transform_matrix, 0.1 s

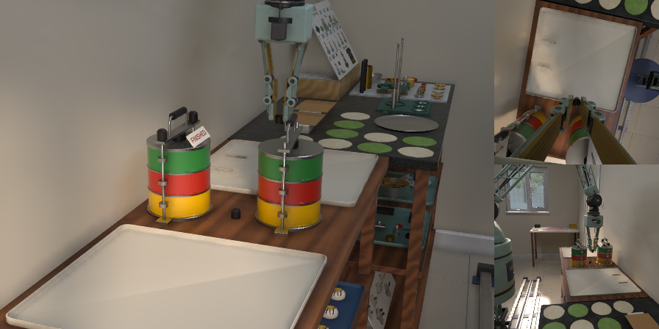R 680 167 198, 2 -1 -100, -100 -7 -2, 20. Camera 265 1656 573, 30 -90 -31, -95 -32 2
matrix: 0.075 -0.997 0.016 0.680 -0.997 -0.075 -0.005 0.167 0.006 -0.015 -1.000 0.198; gripper: 0.020

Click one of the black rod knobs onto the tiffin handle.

matrix: 0.094 -0.996 -0.002 0.651 -0.996 -0.094 0.003 0.192 -0.003 0.001 -1.000 0.232; gripper: 0.012
